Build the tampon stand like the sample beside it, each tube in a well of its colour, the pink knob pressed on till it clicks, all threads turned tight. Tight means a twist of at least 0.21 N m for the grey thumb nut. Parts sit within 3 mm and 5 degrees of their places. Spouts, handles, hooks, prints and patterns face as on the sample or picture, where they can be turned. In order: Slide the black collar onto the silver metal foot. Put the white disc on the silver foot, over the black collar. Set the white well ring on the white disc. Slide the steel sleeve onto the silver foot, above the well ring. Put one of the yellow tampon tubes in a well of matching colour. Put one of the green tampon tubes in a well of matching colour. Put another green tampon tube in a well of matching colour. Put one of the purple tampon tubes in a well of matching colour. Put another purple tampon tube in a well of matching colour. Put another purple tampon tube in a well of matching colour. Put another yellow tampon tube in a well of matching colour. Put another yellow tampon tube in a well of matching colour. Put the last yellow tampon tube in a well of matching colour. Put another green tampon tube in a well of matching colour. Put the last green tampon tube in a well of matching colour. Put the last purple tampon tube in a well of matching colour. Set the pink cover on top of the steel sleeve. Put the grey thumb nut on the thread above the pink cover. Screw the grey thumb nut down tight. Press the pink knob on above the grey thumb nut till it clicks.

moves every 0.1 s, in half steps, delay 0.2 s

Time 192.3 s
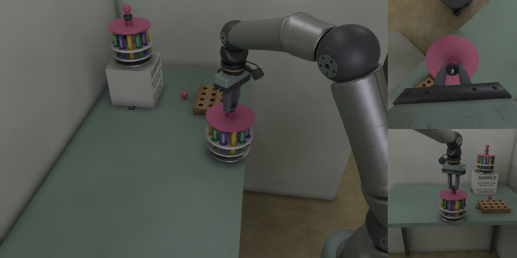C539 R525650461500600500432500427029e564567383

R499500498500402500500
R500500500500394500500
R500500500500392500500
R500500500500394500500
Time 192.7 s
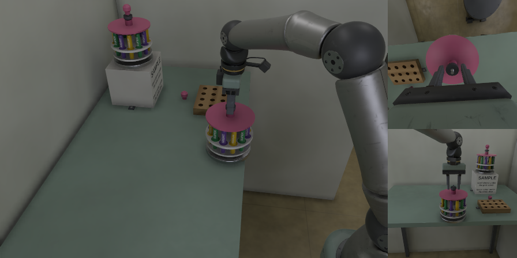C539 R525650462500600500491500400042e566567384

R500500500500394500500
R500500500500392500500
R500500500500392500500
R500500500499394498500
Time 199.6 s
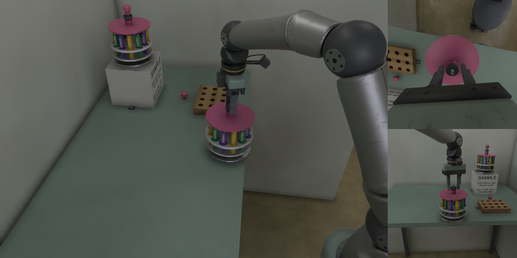C539 R526651462500600500520500402042e567566385

R500500500500394500500
R499500498500394500500
R500500500500394500500
R500500500500394500500
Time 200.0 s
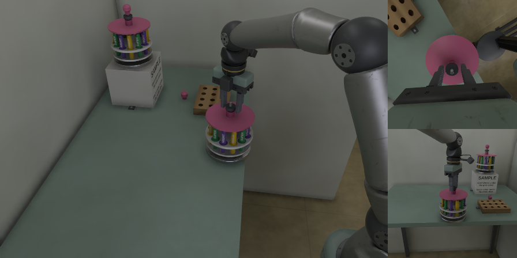C539 R526651461500600501585500447042e571566387

R500500500499394498500
R500500500499394498500
R498500501500394500500
R500500500500394500500
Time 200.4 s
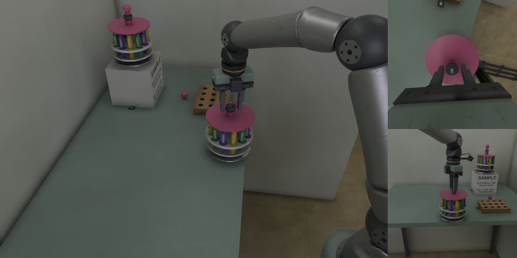C539 R526651461500600500597500524042e574566389

R500500500500394500500
R500500500500394500500
R500500500500394500500
R500500500500394500500
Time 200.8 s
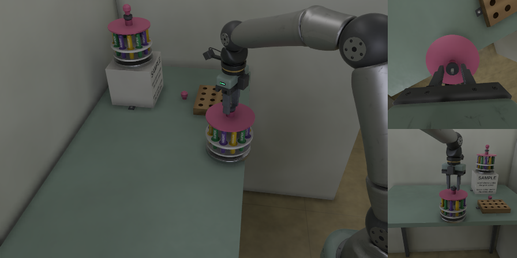C539 R526651462500600500549500587042e576566391

R500500500500394500500
R500500500500396500500e518502514
R500500500500394500500
R501500502500394500500
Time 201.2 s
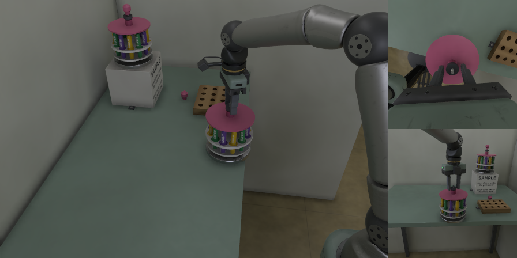C539 R526650462500600500471500596042e579566393

R500500500500394500500
R500500500500394500500
R500500500500398500500
R500500500500412500500
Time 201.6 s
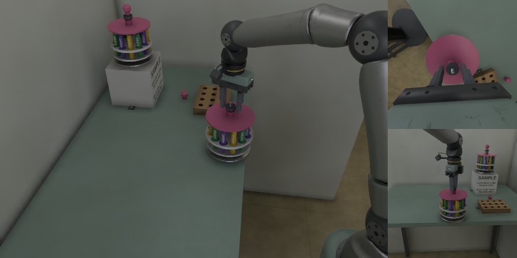C539 R526650462500600500411500546042e583567396

R500500500500432500500
R500500500500462500500
hold
hold
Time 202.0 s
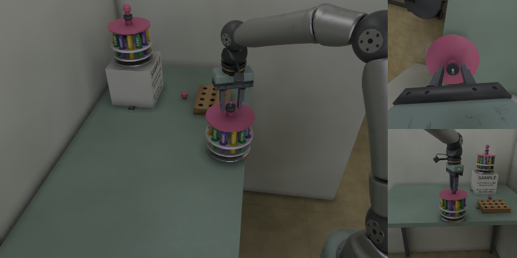C539 R526650462500600500402500481042e585567398

R500500500500500500483
hold
hold
hold
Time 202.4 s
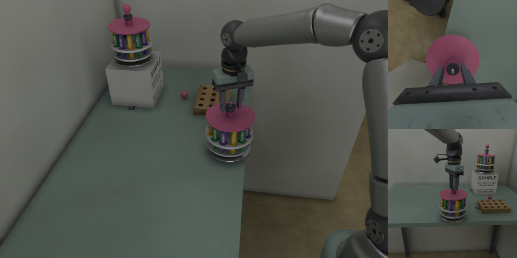C539 R526650462500600500403500476036e585567398

R502500499500506500500
R502500499500528500494
R502500499500556500500
R501500502500582500500
